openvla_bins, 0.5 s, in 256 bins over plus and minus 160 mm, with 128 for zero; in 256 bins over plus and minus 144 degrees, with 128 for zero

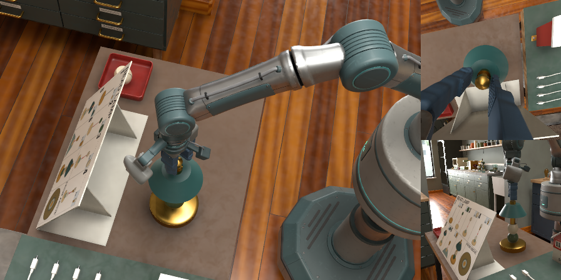R -90 64 1338, -8 48 87, -63 65 -41, 37. Base. Camera 2241, 8 -48 -88

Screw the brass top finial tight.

141 130 128 132 101 79 104 128 128 128
